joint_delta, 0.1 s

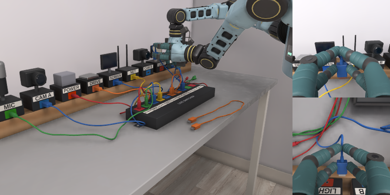R joints 120 64 -122 94 102 -85 -28, 489 -369 100, 0 -1 -100, 59 81 -1, 0, tips 19 -7 131, 19 9 131, -19 16 130, -19 -13 131. L joints 116 -2 -131 96 -7 -55 -131, 577 -162 205, 80 -60 0, -60 -80 -5, 0, tips 19 2 130, 19 -7 131, -19 -13 130, -19 16 130. Torso joints 578. Base. Camera 608 897 369, 1 -95 -32, -100 -1 0

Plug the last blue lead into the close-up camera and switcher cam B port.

R485465504472511510503500t500535473i500454456m500454463r500545462 L490549495556459474497500t500469475i500545457m500544462r500455464 B500500500
